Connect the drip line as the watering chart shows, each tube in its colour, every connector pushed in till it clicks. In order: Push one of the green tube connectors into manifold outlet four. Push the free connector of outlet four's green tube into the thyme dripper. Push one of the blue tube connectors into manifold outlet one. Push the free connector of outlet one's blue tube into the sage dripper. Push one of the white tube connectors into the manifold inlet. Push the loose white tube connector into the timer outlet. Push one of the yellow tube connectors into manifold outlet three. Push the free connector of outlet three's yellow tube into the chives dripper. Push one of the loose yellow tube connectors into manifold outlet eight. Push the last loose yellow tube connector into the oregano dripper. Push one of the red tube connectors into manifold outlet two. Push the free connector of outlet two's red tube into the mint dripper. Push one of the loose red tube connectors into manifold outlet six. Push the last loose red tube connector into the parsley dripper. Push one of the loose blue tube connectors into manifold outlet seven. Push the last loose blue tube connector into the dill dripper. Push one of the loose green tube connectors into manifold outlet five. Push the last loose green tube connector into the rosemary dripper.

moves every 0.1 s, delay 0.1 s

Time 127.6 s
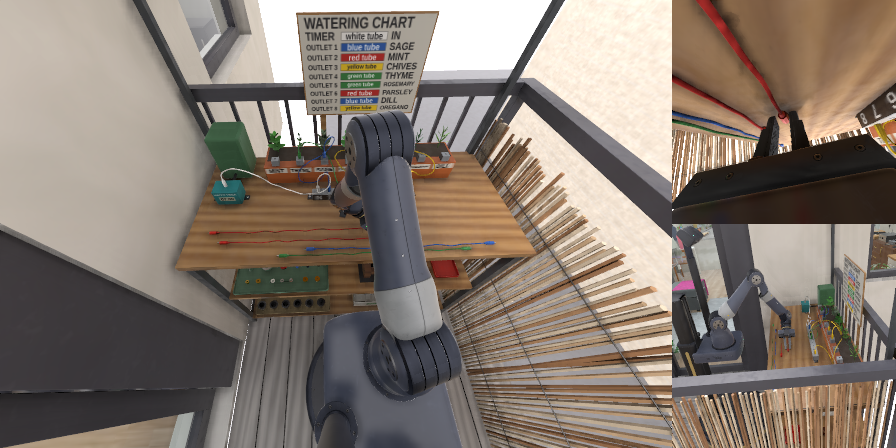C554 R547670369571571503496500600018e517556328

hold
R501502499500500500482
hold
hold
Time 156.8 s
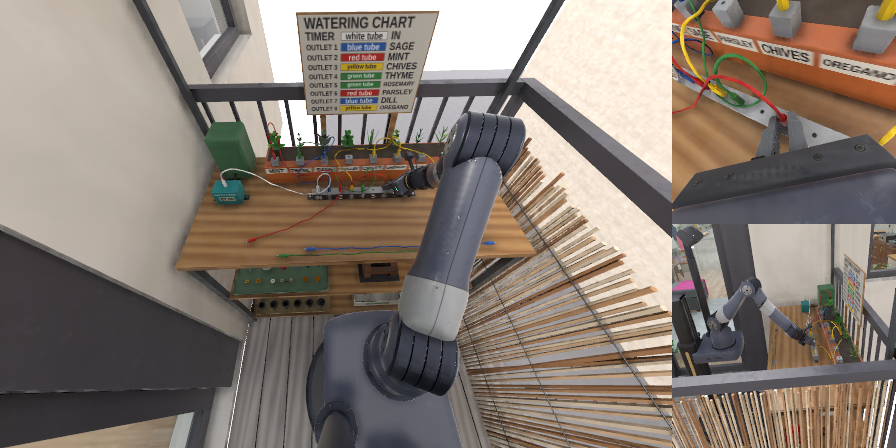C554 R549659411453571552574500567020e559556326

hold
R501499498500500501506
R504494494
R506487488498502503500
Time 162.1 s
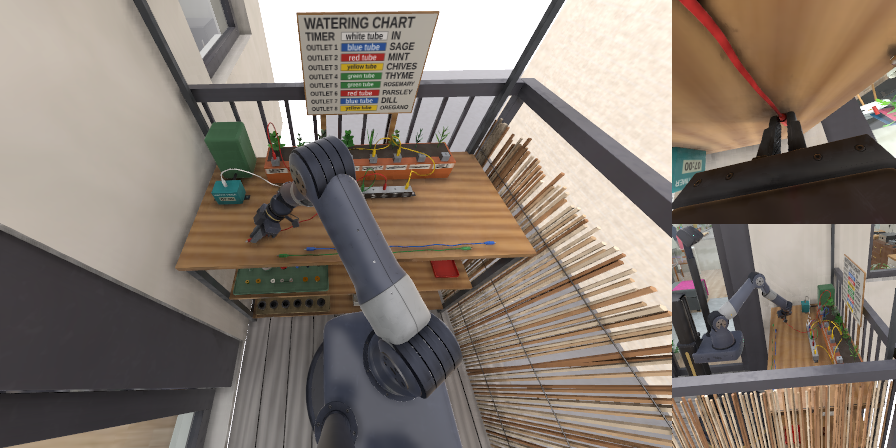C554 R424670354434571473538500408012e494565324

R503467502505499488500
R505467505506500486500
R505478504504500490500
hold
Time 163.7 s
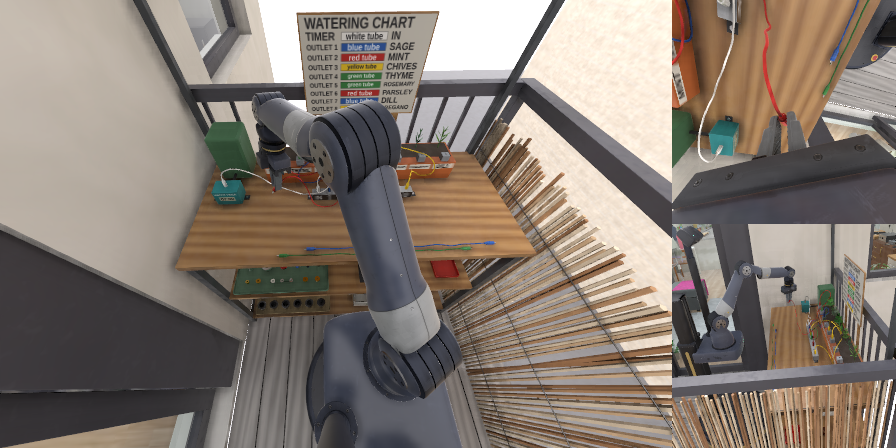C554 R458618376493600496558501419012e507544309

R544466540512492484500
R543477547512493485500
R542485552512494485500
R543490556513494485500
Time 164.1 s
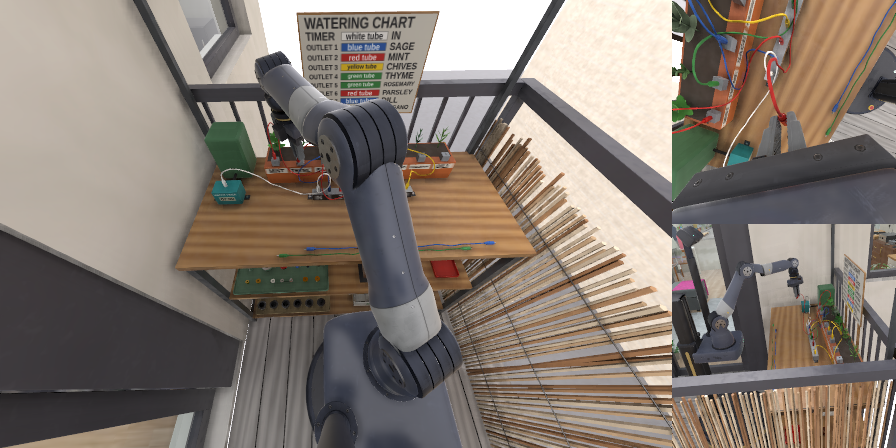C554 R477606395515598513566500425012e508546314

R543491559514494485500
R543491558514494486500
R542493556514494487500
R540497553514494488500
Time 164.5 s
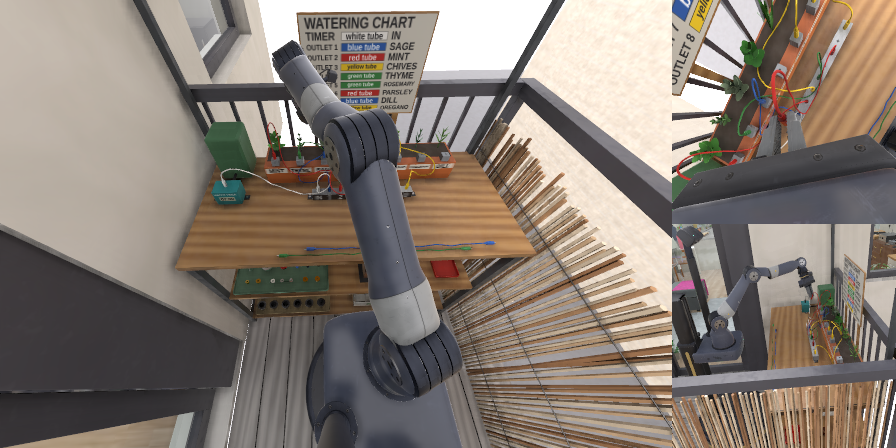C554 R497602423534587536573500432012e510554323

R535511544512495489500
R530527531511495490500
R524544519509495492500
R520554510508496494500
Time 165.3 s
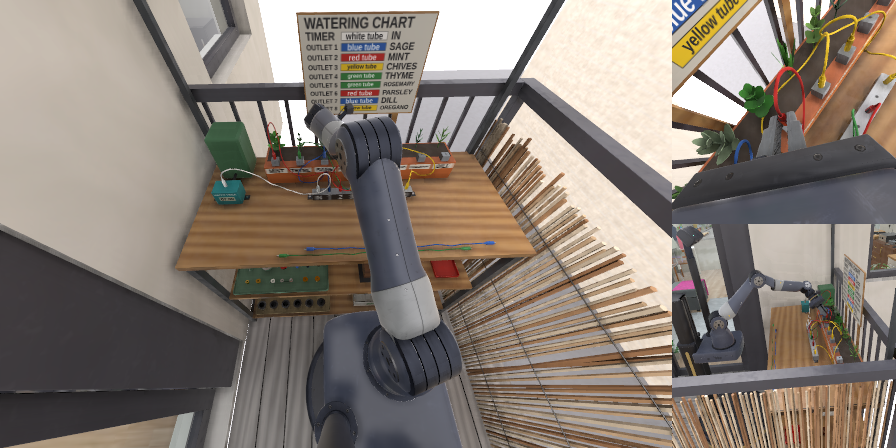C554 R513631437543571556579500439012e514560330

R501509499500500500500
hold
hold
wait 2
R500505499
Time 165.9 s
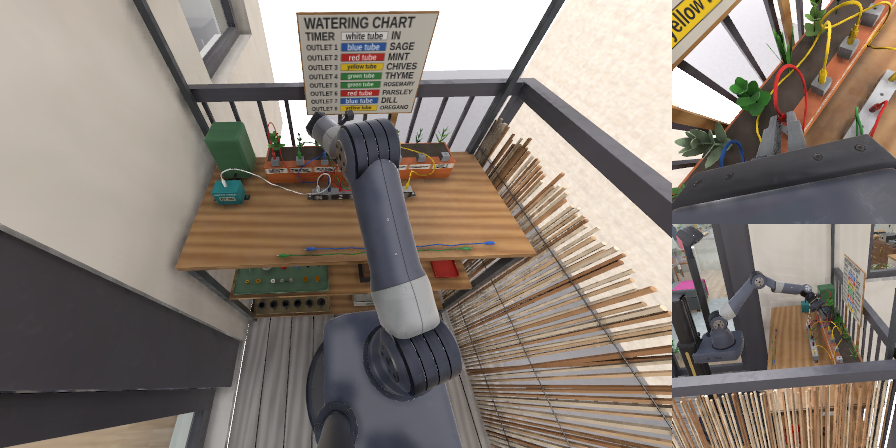C554 R513633437543571556579500439012e513561330

R501509498
R501509498
R501507499
R500507499
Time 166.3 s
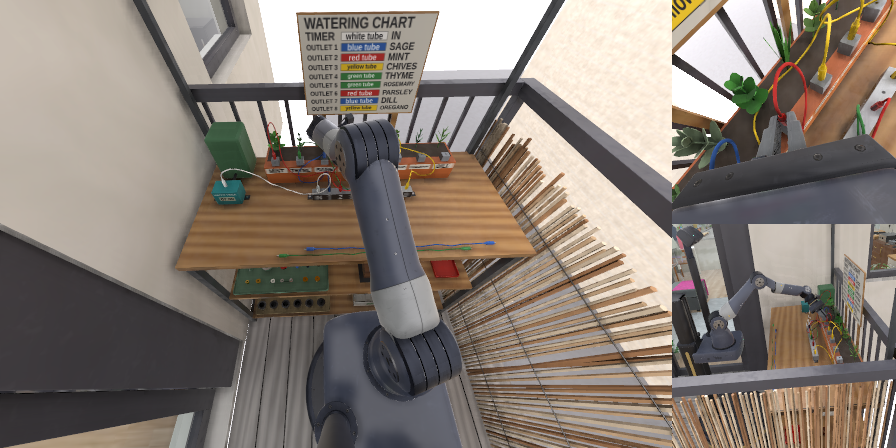C554 R513636436543571556579500439012e513561331

R500507499
R500508499
R500510499
R500512499
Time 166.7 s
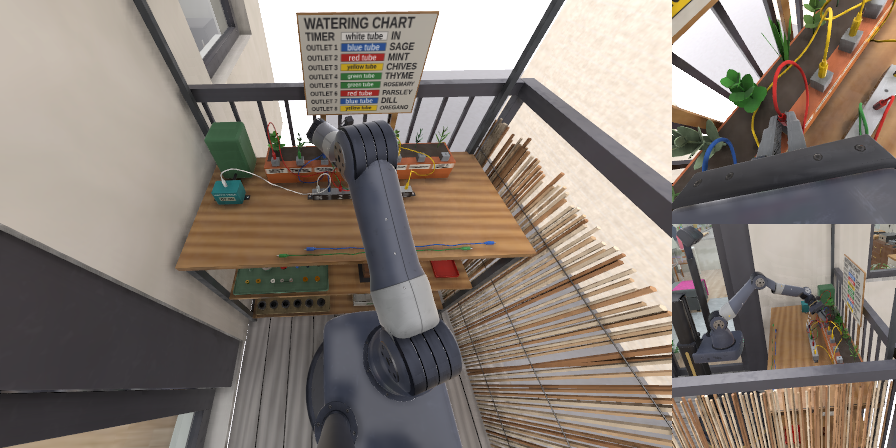C554 R513638437544570557579500439012e513562331

R500513499
hold
R501508499
R500504499
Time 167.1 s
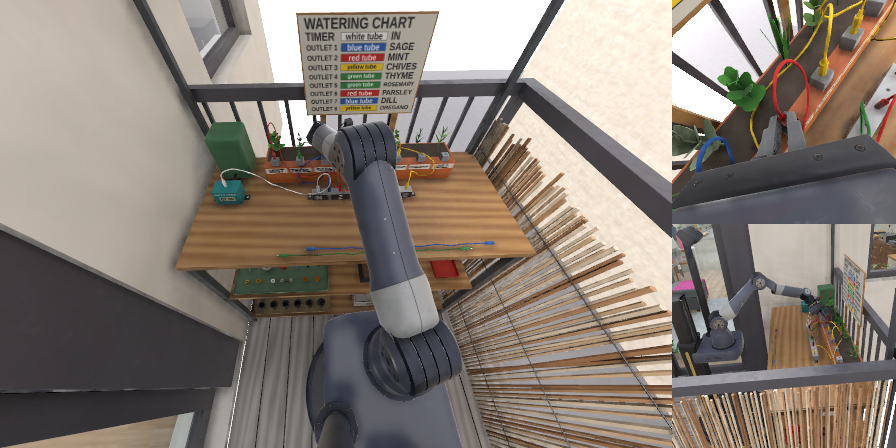C554 R513639437544570557579500439012e513563332

R500500499
R500499498
hold
hold
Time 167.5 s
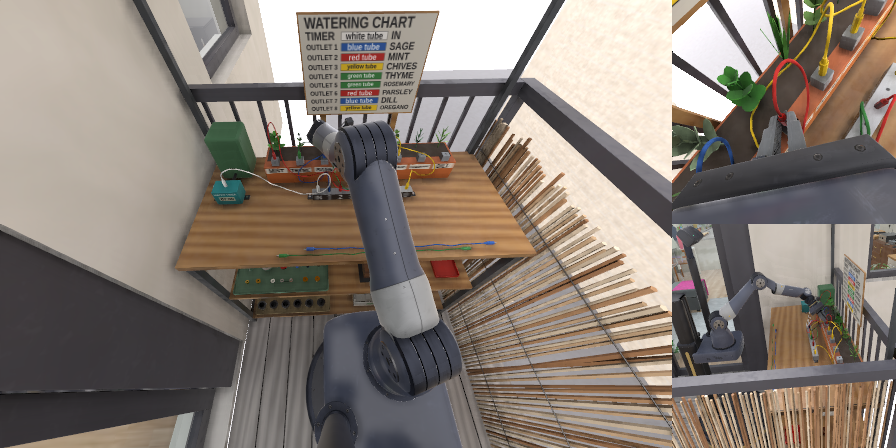C554 R513639436543571556579500439012e513562331

R500499499500500500515
R500499499500500500508
hold
hold
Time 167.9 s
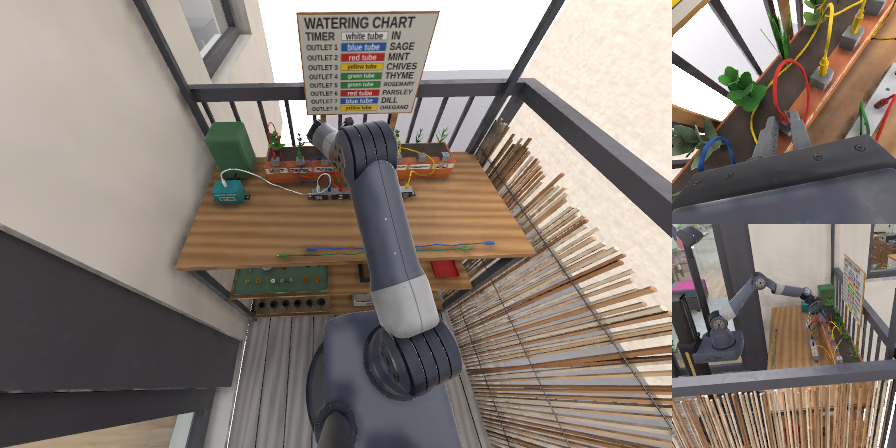C554 R513638436543570556579500439020e513562331

R499498497499500500506
R496493493499500501500
R491487486498501502500
R487483477495501504500
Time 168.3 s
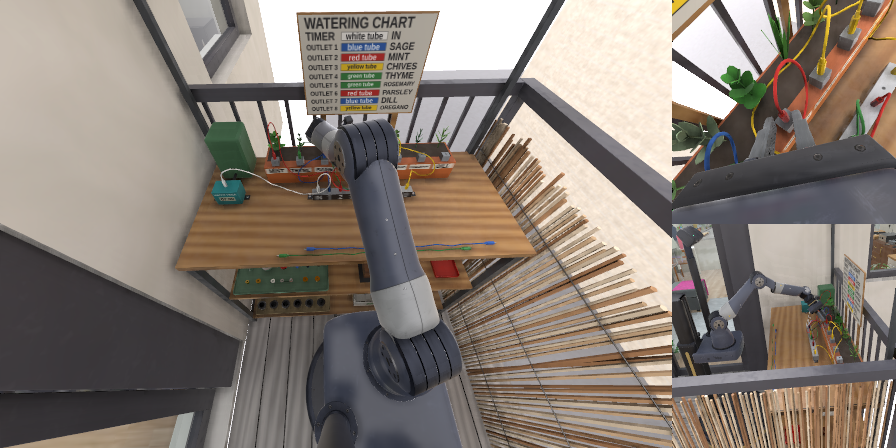C554 R511635433543572555579500439026e513559329

R486486467489502508500
R488494457483504514500
R490504451479506518500
R491508447477507521500
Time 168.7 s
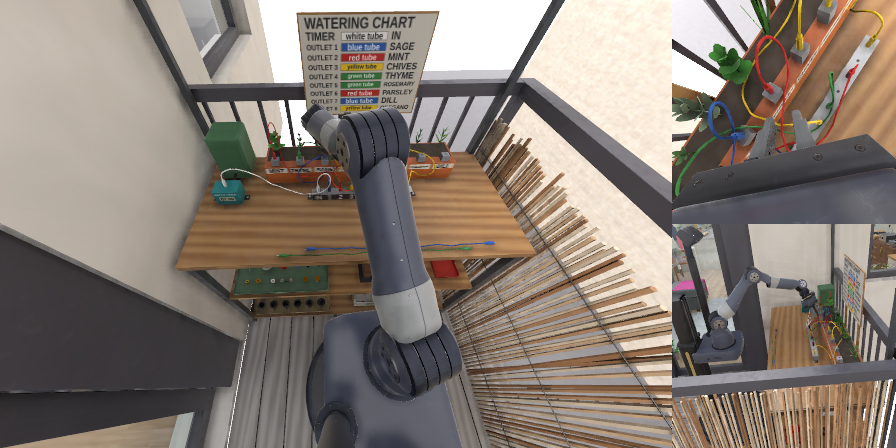C554 R505633413527591531575500434026e515551322

R490510446477508523500
R491511445478509524500
R491511445480511524500
R491511445482512524500
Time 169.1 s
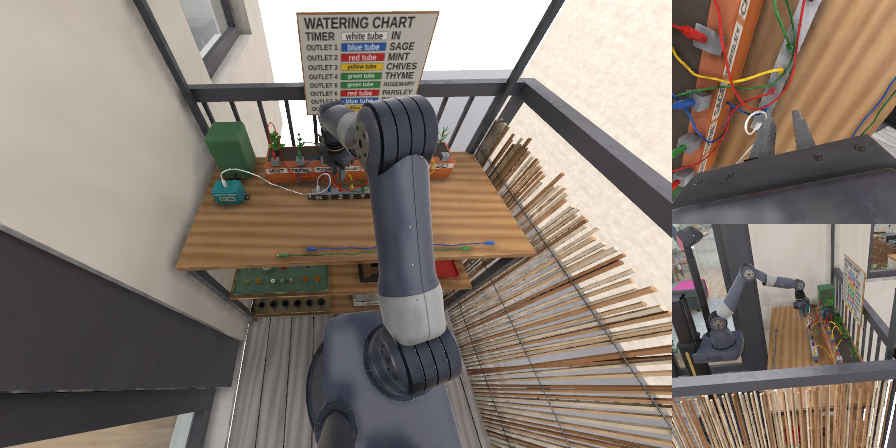C554 R501637393499600503566503425026e522544317

R491512446484514524500
R490513448485515523500
R489516451487517522500
R486520455489519522500
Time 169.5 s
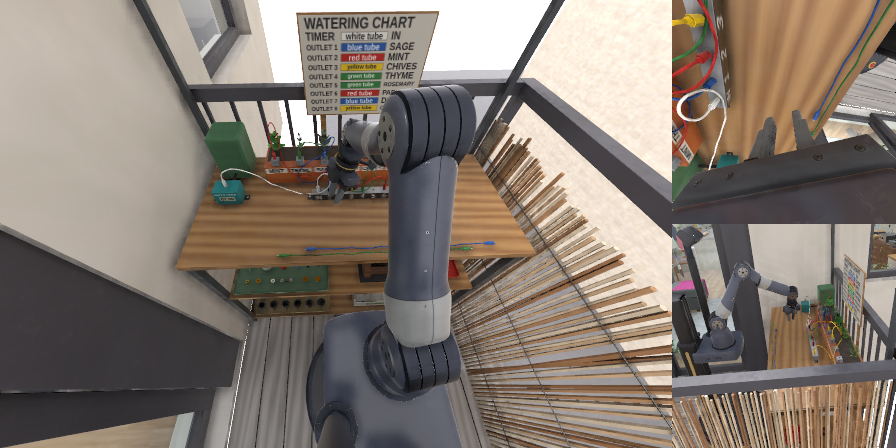C554 R496643368460591486543505410026e529539311

R484523459490520520500
R483526461491521519500
R484528463494520516500
R488531466495519512500
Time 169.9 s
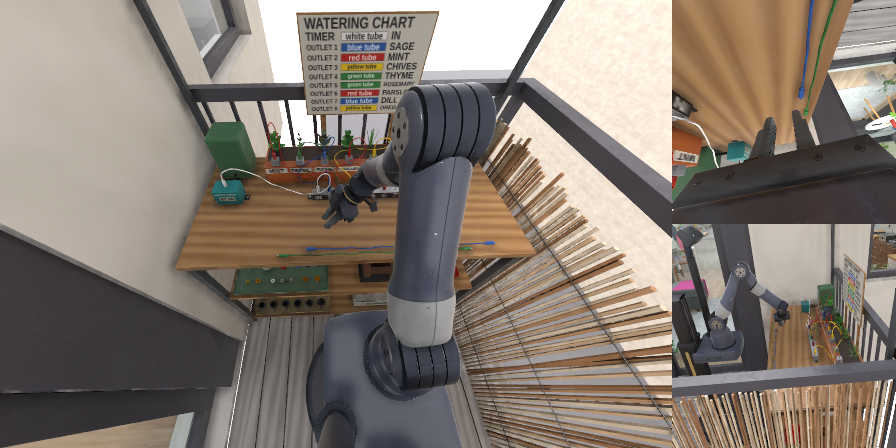C554 R488655352435575493514502401026e531539312

R492529473496514508500
R495522482498508505500
R498513490500504502500
R499506496
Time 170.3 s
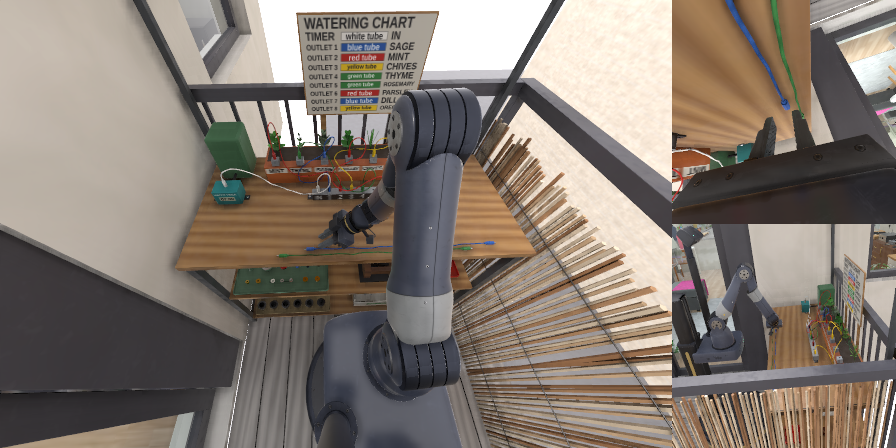C554 R486662345429571499502501400026e531543316

R500502498
hold
hold
hold
R495504500500500500492
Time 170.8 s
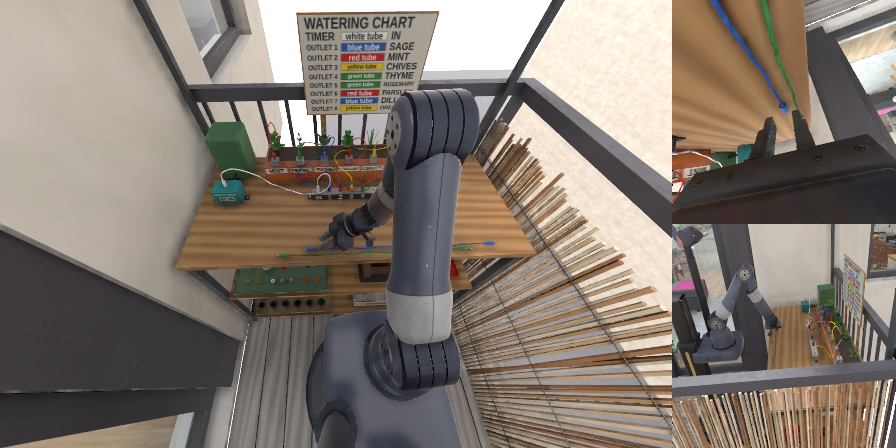C554 R486663345429571499502501400026e531543316

R489507500499499500500
R483511499
R482513499500499500500
R487514500
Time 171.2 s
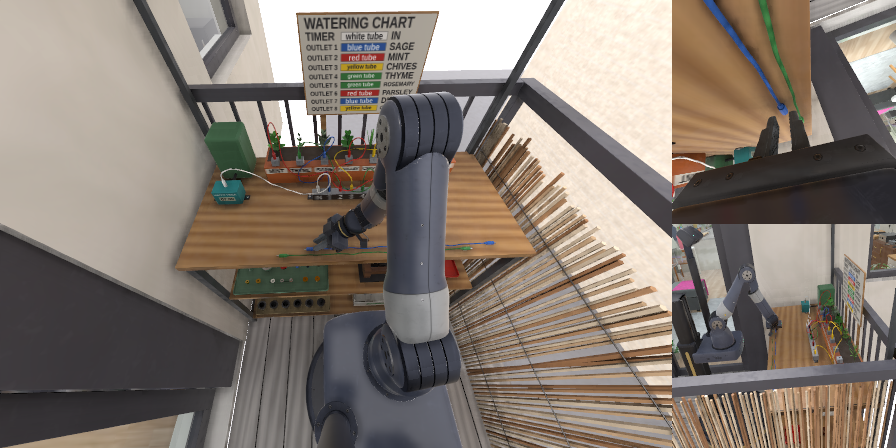C554 R479667345429571497503500400018e526546320

R494513502
R498510501
R500508500
hold
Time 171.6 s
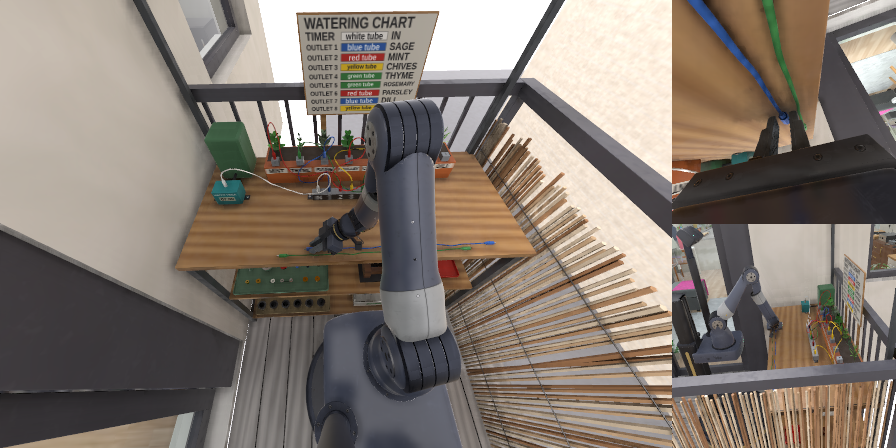C554 R478671345429571497504500400018e524549323

hold
R500502500500500500483
hold
hold
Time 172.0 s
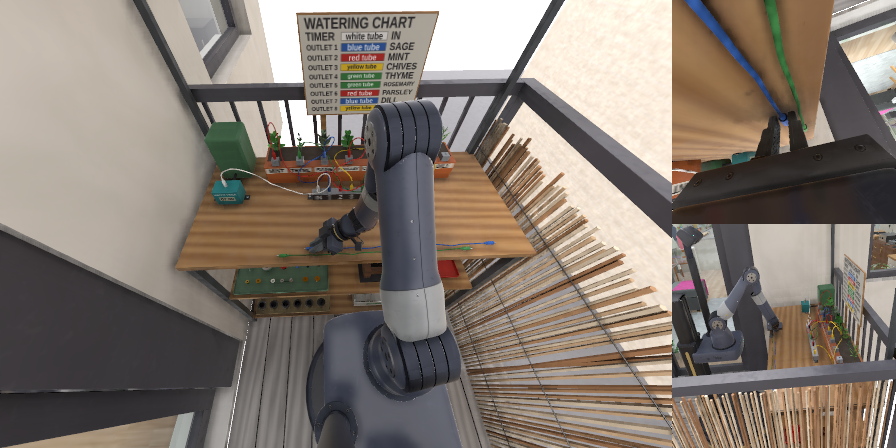C554 R478671346429570498504500400012e524550323

hold
hold
hold
R500489499500500496500
R501476500500500492500
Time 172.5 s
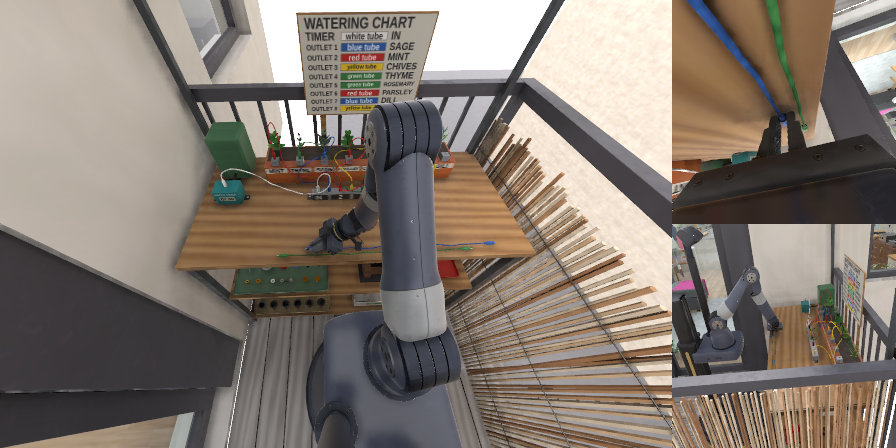C554 R478667345432573498504500400012e524548321

R503467502500499488500
R505468504500499485500
R504479504501500489500
R502493502
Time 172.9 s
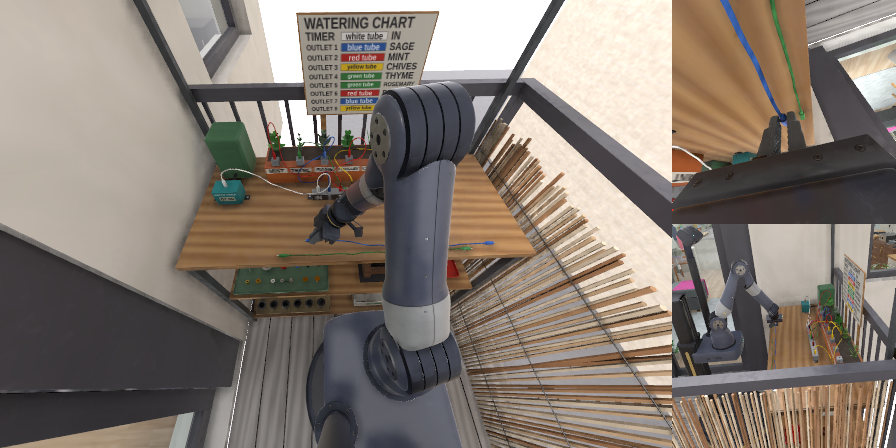C554 R479657347445583498504500400012e524537306

hold
hold
R507497505500496498500
R516490512500492494500
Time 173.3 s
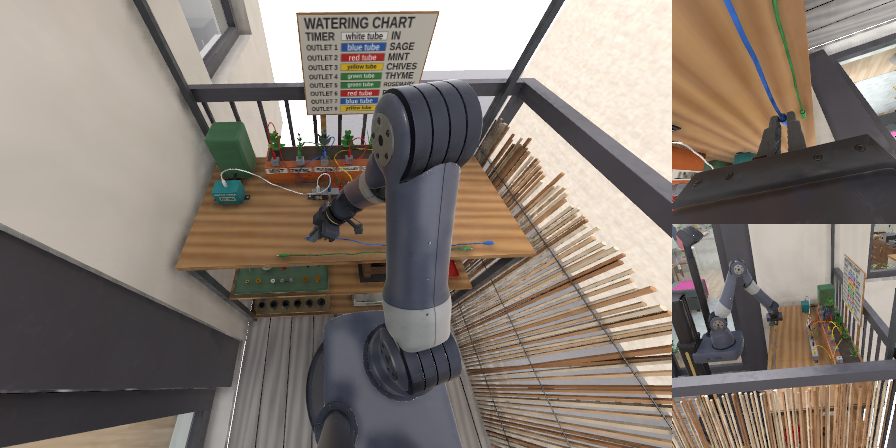C554 R480656347446584497506500400012e525536306

R530481521502485490500
R541474528503480486500
R549470533504477484500
R551471536506477482500
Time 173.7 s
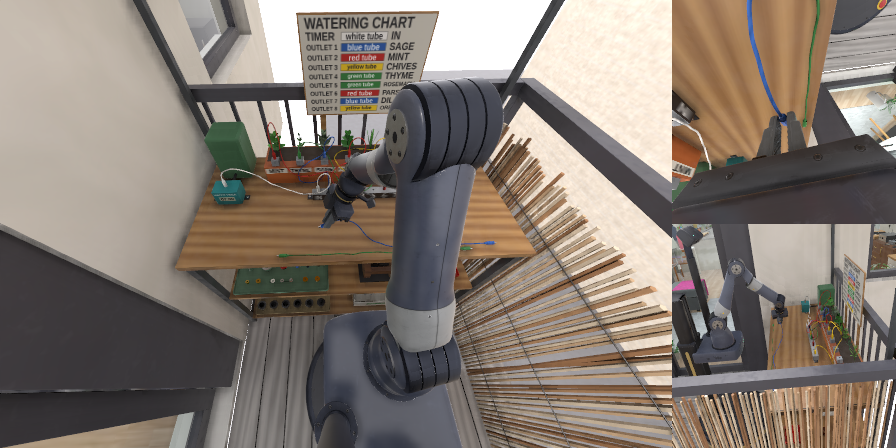C554 R500643361469594488537501407012e529535304

R551478538509479480500
R551486540512482478500
R551494542514486476500
R552498544517488475500
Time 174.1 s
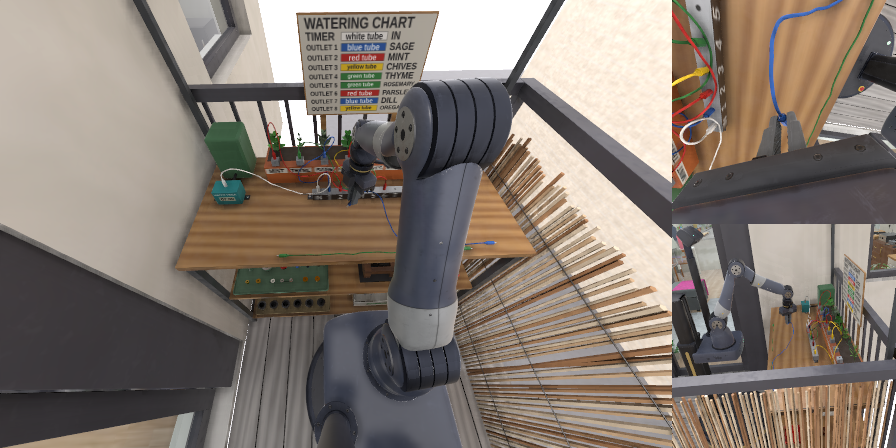C554 R519638376498600499556500417012e530536306

R551500545518488476500
R551500544519489477500
R550502544520489478500
R547505541520489480500
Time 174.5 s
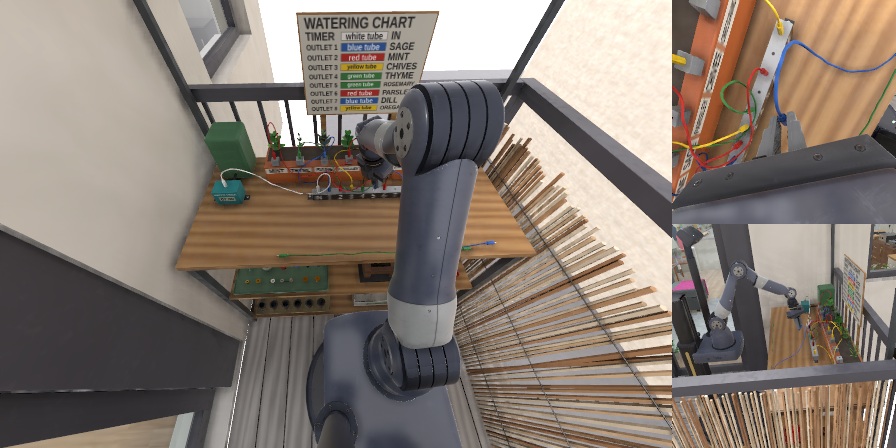C554 R544637398532589532570500429012e532538309

R542515535518491483500
R535524529515492487500
R527532522512493490500
R519533516509494493500
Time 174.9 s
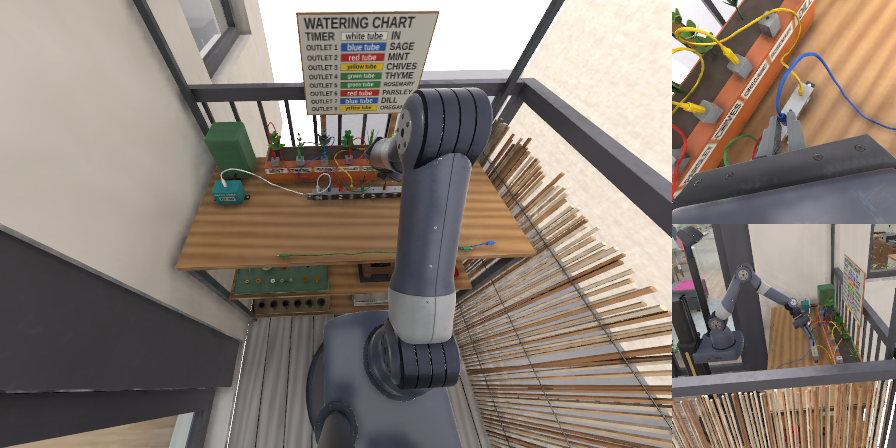C554 R557646409543575551577500436012e535544318

R510527508
R505519503502498499500
hold
R500504499
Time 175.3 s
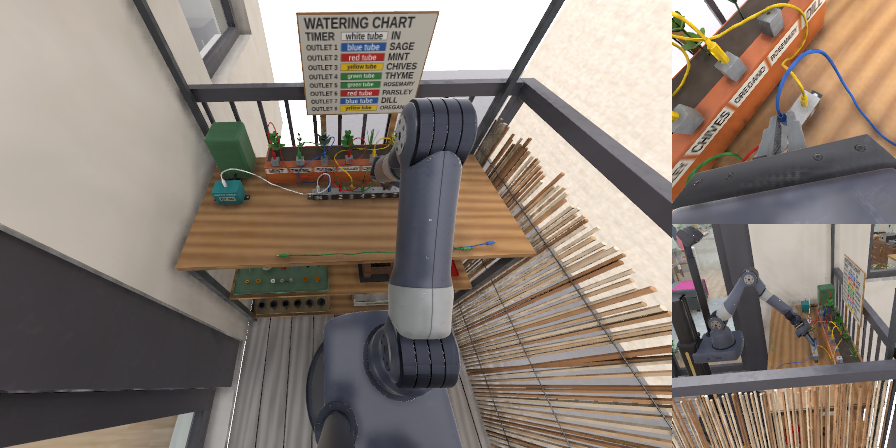C554 R560653411543571556579500439012e536549324

hold
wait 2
R501506499
R502510499
R502510500
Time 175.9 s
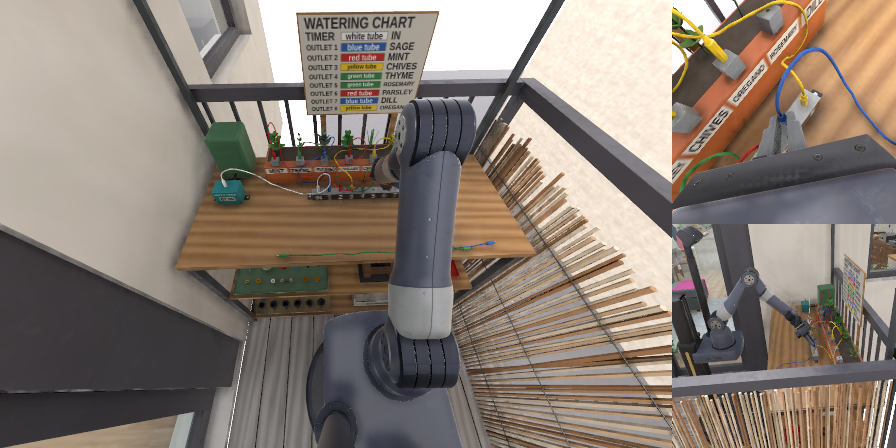C554 R561655411543571556579500439012e536550325

R501507500
R500506499
R500507499
R500509499
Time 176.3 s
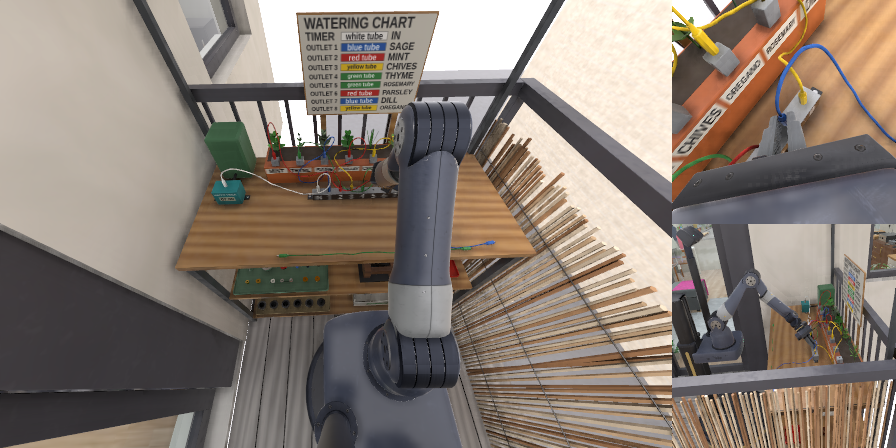C554 R561657411543571556579500439012e536551326

R500510499
R500512499
R500513499
R500510499
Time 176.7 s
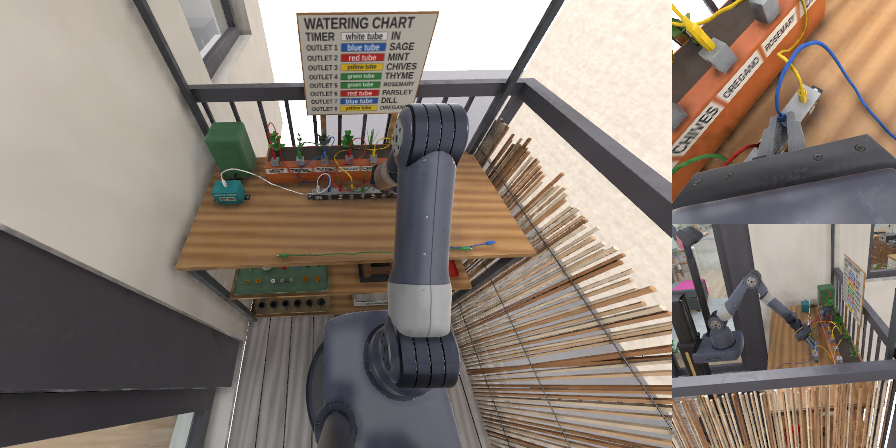C554 R561659412544570557579500439012e536552327

R500509499
R500505499
R500501498
R500500498
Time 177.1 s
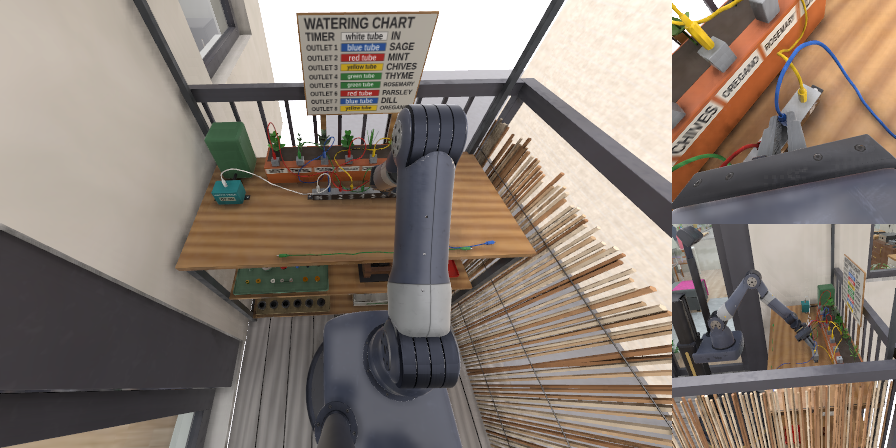C554 R561659411544570557579500439012e536552327

hold
hold
R500500498500500500514
R500500498500500500508
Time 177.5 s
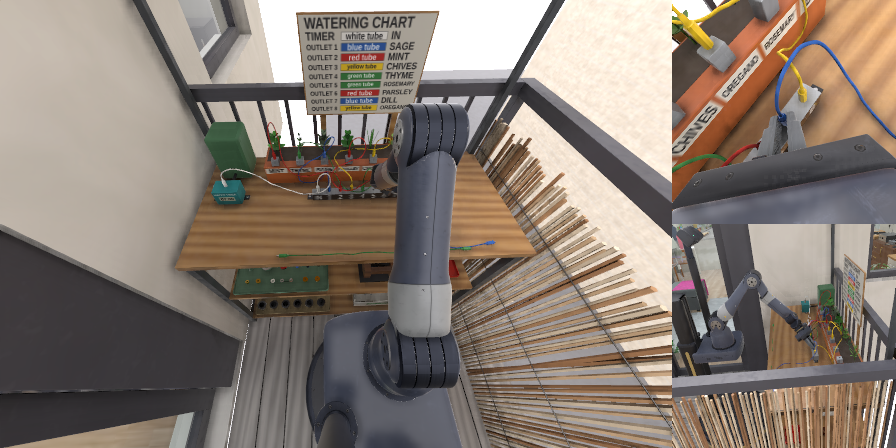C554 R561659411543571556579500439015e536552327

hold
hold
R498498498499500500506
R496494495499500499500
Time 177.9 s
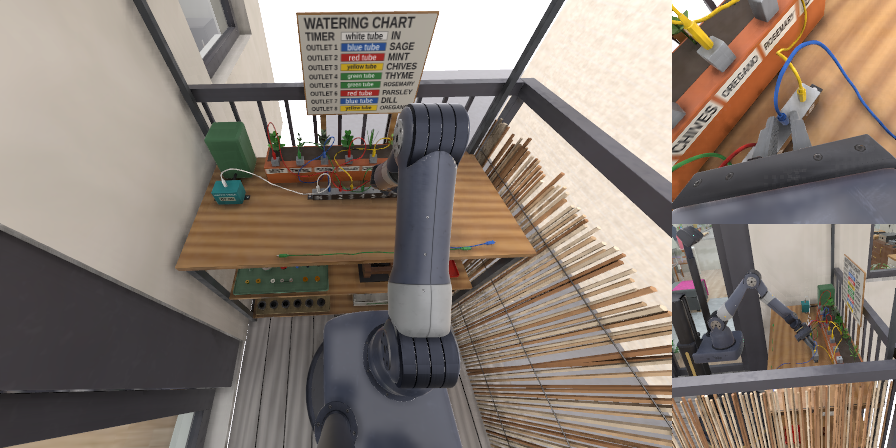C554 R561659411543571556579500439020e536551326

R494488489498498497500
R494481481496495495500
R503479471492491490500
R518482463486485483500
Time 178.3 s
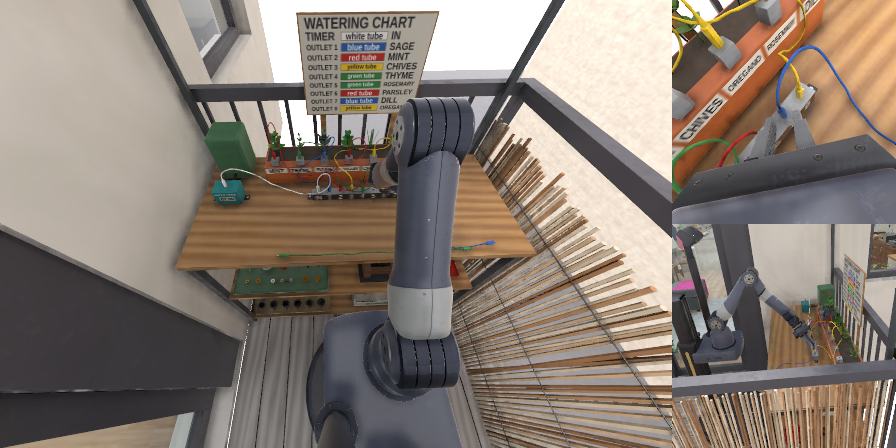C554 R559652405544571555582493443026e535545319

R532486457480480478500
R541489454475477476500
R545490453473475476500
R546490453471474476500
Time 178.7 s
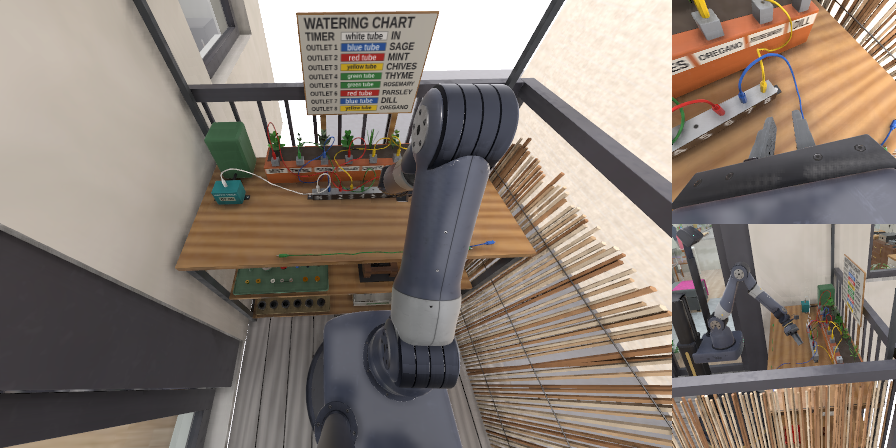C554 R575646384553571546584447486026e541536307

R546492454470474477500
R546496458469474478500
R545502465469474480500
R544509473468474481500
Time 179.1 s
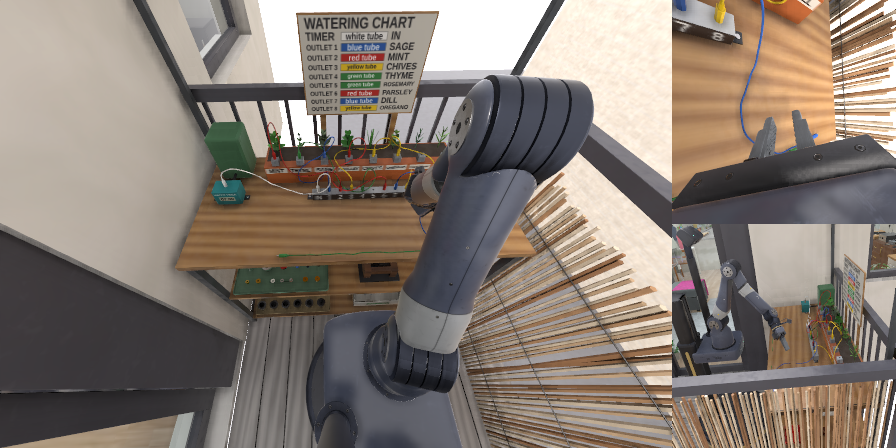C554 R595643366561571535556430544026e547533299

R543515479466473482500
R542518483465473484500
R543519483465473486500
R541519484466474488500
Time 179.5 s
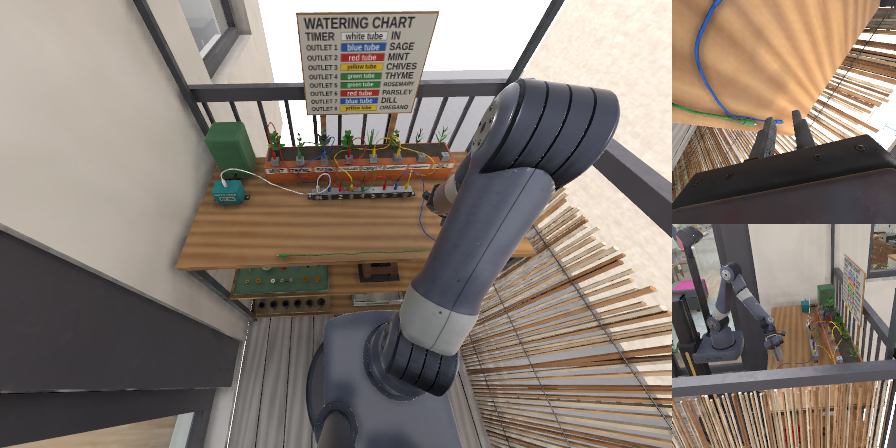C554 R611649358566571525520452586026e557537304

R537521484469477490500
R532525484474481492500
R524524487481486495500
R515519491489492497500
